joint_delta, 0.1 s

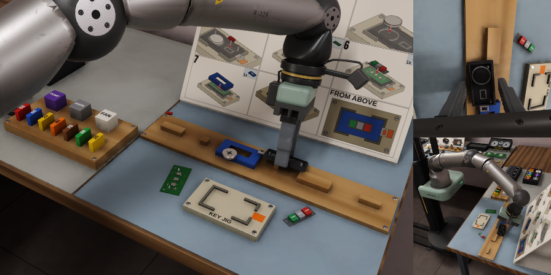R joints 15 66 -22 44 7 89 55, 618 -291 29, -35 -7 -93, -93 -11 36, 48. Torso joints 394. Camera 36 -449 510, 70 37 -61, 49 -87 3

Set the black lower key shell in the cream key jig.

R502499502500502500498485
